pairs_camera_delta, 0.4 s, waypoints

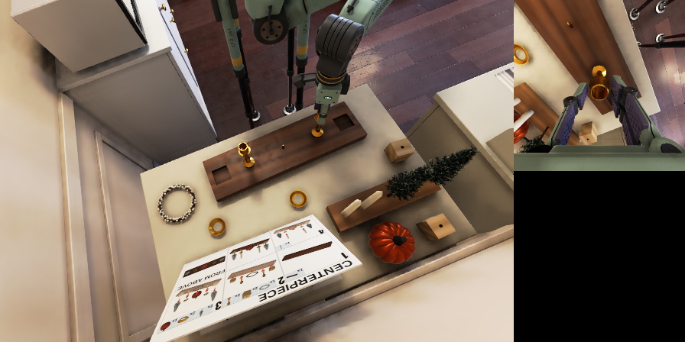R 189 -171 693, 12 36 93, 15 -93 34, 39. Base. Camera 754, -12 -36 -93

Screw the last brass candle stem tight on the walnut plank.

position x=+0 y=+0 z=+0 rotation rx=+0.0 ry=+0.0 rz=-0.1 grip=-23
